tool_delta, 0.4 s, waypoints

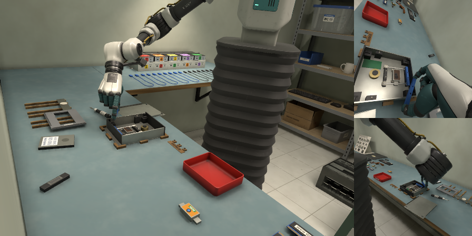R -186 362 843, 2 100 -2, 7 -2 -100, 45, tips 15 6 124, 15 88 125, 6 45 62, -10 43 56, -22 41 51. Base. Camera 1226, 4 40 92, 100 -9 0

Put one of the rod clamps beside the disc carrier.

R423479498499499562485t501510500i501489500m500500500r500500500l500500500 B500500500
